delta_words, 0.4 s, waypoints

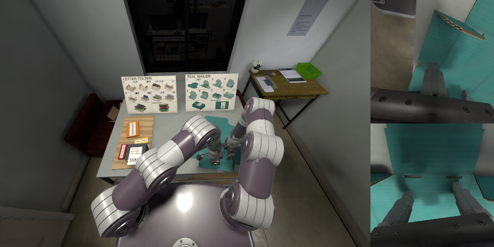R 288 851 398, 0 100 0, 4 0 -100, 79. L 177 808 313, 15 99 1, -3 0 100, 0. Base. Camera 866, 0 80 61, 100 0 0

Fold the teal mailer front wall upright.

R left 7 down 6 near 11 ccw 7 open 1 L right 0 tipaway 0 open 1 B500500500
